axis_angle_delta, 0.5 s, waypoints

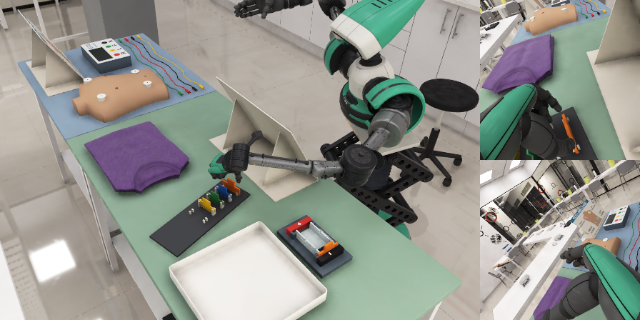R 478 -197 451, 70 67 -24, 69 -72 2, 96, tips 15 -12 123, 21 106 124, 4 106 125, -13 107 122, -28 104 102. L 618 244 77, -25 -23 -94, -66 75 -1, 32, tips 15 -14 124, 15 -79 126, 6 -43 74, -10 -40 66, -21 -39 59. Base. Camera 765 1298 987, -13 -77 -62, -99 16 1

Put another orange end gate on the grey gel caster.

left position: -0.1 -0.1 -2.5; rotation: -0.97 0.25 -0.02 0.5; gripper: 1.9; thumb: 0.0 -0.8 0.0; index: 0.0 1.2 0.0; middle: 0.0 0.0 0.0; ring: 0.0 0.0 0.0; little: 0.0 0.0 0.0
base: 0.0 0.0 0.0
